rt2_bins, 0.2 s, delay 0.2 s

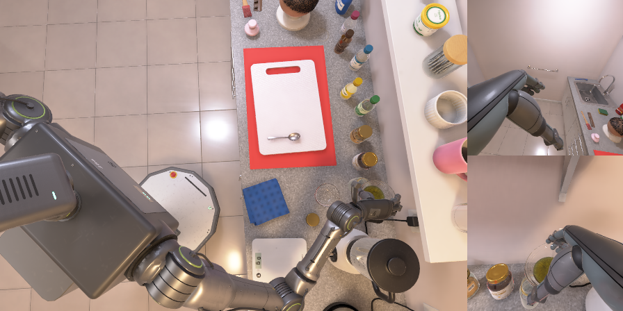R 664 -619 1077, 56 5 -83, 39 -90 21, 114, tips 18 -13 147, 26 128 146, 3 121 149, -15 119 145, -33 115 126. L 424 411 1593, 62 -19 -76, -39 -92 -8, 114, tips 18 13 147, 25 -124 148, 5 -124 149, -15 -125 145, -33 -123 122. Camera 276 -262 2133, 14 11 -98, 66 -75 1

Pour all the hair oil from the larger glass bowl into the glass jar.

0 127 126 125 123 133 129 21 128 128 128 128 128 128 128 128 128 128 128 128 128 128 128 128 128 128 128 128 128 0 128 128 128 128 128 128 128 128 128 128 128 128 128 128 128
